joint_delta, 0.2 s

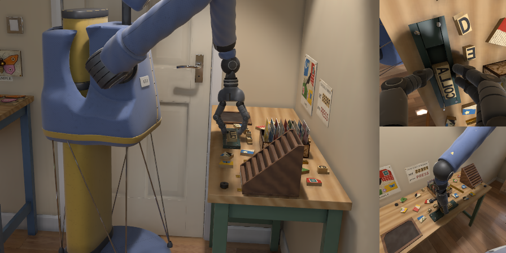R joints 131 13 -120 134 -58 14 -150, 524 -15 860, 10 -10 -99, 99 -9 11, 44, tips 0 -32 177, 15 30 178, -15 38 178. Torso joints 511. Base. Camera 824 -1874 1414, -24 93 -28, 97 26 3

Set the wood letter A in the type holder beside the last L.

R505502504499498508499499t500501500i500500501m500498500 B500500500
